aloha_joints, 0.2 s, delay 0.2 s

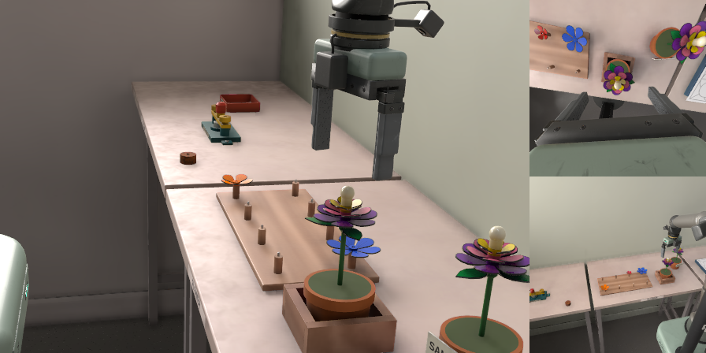R joints 14 15 15 102 -5 64 -13, 510 -15 1080, 0 -1 -100, 26 -97 0, 110. Torso joints 524. Camera 224 -749 1312, 23 92 -32, 97 -23 4
[0.253, 0.265, 0.267, 1.783, -0.084, 1.109, -0.221, 1.00, 0.524]

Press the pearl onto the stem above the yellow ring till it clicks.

[0.254, 0.240, 0.267, 1.729, -0.074, 1.188, -0.230, 1.00, 0.524]
